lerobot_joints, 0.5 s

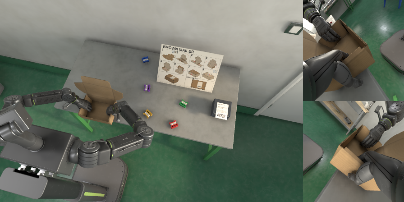R joints 46 45 -82 95 85 -44 -51, 414 -118 808, 1 -4 -100, 2 100 -4, 9, tips 13 29 103, 19 51 104, 3 52 104, -11 52 101, -23 51 92. L joints 47 39 -82 94 75 -50 -41, 412 96 799, -1 15 -99, -1 99 15, 49, tips 13 -9 104, 17 -72 105, 4 -69 105, -11 -68 103, -23 -67 91. Torso joints 801. Base. Camera -38 -548 2237, 39 12 -91, 24 -97 -3
{"right_j1.pos": 46.2, "right_j2.pos": 45.5, "right_j3.pos": -81.5, "right_j4.pos": 95.0, "right_j5.pos": 84.6, "right_j6.pos": -44.1, "right_j7.pos": -51.4, "right_grip.pos": 12, "right_thumb_x.pos": 13.1, "right_thumb_y.pos": 29.4, "right_thumb_z.pos": 102.7, "right_index_x.pos": 19.4, "right_index_y.pos": 50.9, "right_index_z.pos": 104.5, "right_middle_x.pos": 3.1, "right_middle_y.pos": 51.8, "right_middle_z.pos": 103.6, "right_ring_x.pos": -10.6, "right_ring_y.pos": 52.5, "right_ring_z.pos": 100.9, "right_little_x.pos": -23.3, "right_little_y.pos": 50.9, "right_little_z.pos": 91.6, "left_j1.pos": 46.9, "left_j2.pos": 39.3, "left_j3.pos": -82.2, "left_j4.pos": 93.7, "left_j5.pos": 74.5, "left_j6.pos": -50.3, "left_j7.pos": -41.1, "left_grip.pos": 60, "left_thumb_x.pos": 12.7, "left_thumb_y.pos": -9.2, "left_thumb_z.pos": 104.3, "left_index_x.pos": 16.9, "left_index_y.pos": -71.9, "left_index_z.pos": 104.6, "left_middle_x.pos": 3.6, "left_middle_y.pos": -69.0, "left_middle_z.pos": 104.8, "left_ring_x.pos": -10.6, "left_ring_y.pos": -67.8, "left_ring_z.pos": 102.9, "left_little_x.pos": -23.1, "left_little_y.pos": -67.0, "left_little_z.pos": 91.3, "t1.pos": 801.4, "forward.pos": 0.0, "left.pos": 0.0, "turn_left.pos": 0.0}

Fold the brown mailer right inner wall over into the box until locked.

{"right_j1.pos": 41.8, "right_j2.pos": 47.0, "right_j3.pos": -77.6, "right_j4.pos": 91.9, "right_j5.pos": 96.2, "right_j6.pos": -41.7, "right_j7.pos": -64.9, "right_grip.pos": 0, "right_thumb_x.pos": 18.3, "right_thumb_y.pos": 64.3, "right_thumb_z.pos": 82.8, "right_index_x.pos": 16.9, "right_index_y.pos": 29.7, "right_index_z.pos": 95.5, "right_middle_x.pos": 3.3, "right_middle_y.pos": 42.7, "right_middle_z.pos": 100.6, "right_ring_x.pos": -9.7, "right_ring_y.pos": 49.4, "right_ring_z.pos": 100.8, "right_little_x.pos": -23.2, "right_little_y.pos": 48.9, "right_little_z.pos": 91.6, "left_j1.pos": 46.9, "left_j2.pos": 39.0, "left_j3.pos": -82.5, "left_j4.pos": 93.4, "left_j5.pos": 73.9, "left_j6.pos": -50.6, "left_j7.pos": -40.7, "left_grip.pos": 59, "left_thumb_x.pos": 12.8, "left_thumb_y.pos": -9.7, "left_thumb_z.pos": 104.3, "left_index_x.pos": 17.2, "left_index_y.pos": -71.6, "left_index_z.pos": 104.9, "left_middle_x.pos": 3.6, "left_middle_y.pos": -69.0, "left_middle_z.pos": 104.8, "left_ring_x.pos": -10.5, "left_ring_y.pos": -66.9, "left_ring_z.pos": 102.9, "left_little_x.pos": -23.2, "left_little_y.pos": -67.9, "left_little_z.pos": 92.1, "t1.pos": 800.3, "forward.pos": 0.1, "left.pos": 0.0, "turn_left.pos": 0.0}
